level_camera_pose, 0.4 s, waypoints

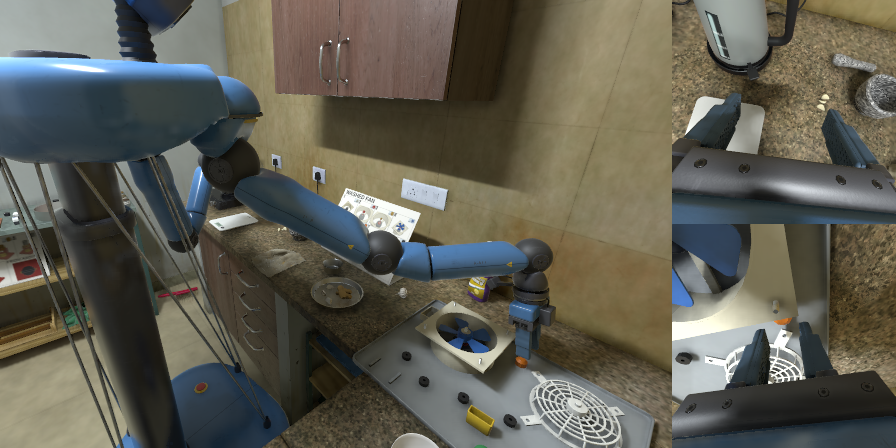R 454 527 553, 13 98 -16, 77 0 63, 36. L -370 413 1318, 53 71 47, 67 0 -75, 94. Base. Camera 1326, 1 39 92, 100 -3 0
R614632388513598484577500563036 L407603579553571547567500425094 B500500500

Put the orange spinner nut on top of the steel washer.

R614641388514598484577500563036
